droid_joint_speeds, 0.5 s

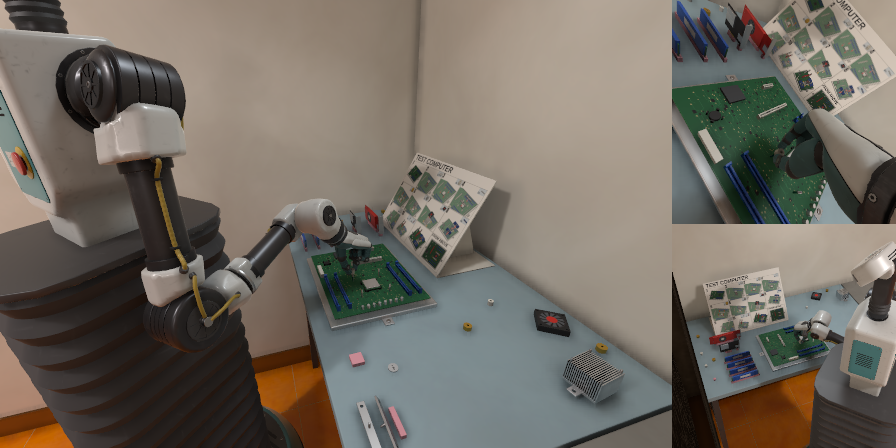R joints -14 10 119 -3 -67 20, 376 -294 65, 4 -1 -100, 97 -25 5, 1, tips 15 35 124, 16 57 125, 7 45 63, -10 43 56, -22 41 51. Torso joints 424. Base. Camera -224 -666 510, 75 52 -41, 55 -84 -6

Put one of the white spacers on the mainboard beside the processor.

[-0.01, -0.02, -0.07, -0.02, 0.07, 0.00, 1.00, 0.000, 0.000, 0.000, 0.000, 0.000, 0.000, 0.000, 0.000, 0.000, 0.000, 0.000, 0.000, 0.000, 0.000, 0.000, 0.000, 0.000, 0.000, 0.000]
